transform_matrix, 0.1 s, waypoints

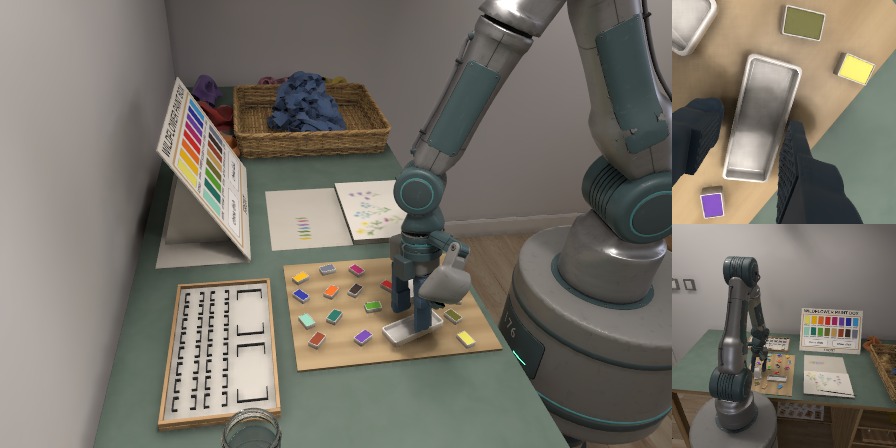R 371 15 43, -7 19 -98, -34 92 20, 47. Base. Camera 651 634 671, -16 -82 -55, -98 17 4
matrix: -0.936 -0.344 -0.070 0.371 -0.352 0.917 0.190 0.015 -0.001 0.202 -0.979 0.043; gripper: 0.047
base: 0.000 0.000 0.000

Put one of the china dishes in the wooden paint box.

matrix: -0.936 -0.345 -0.071 0.370 -0.352 0.916 0.190 0.019 -0.001 0.203 -0.979 0.033
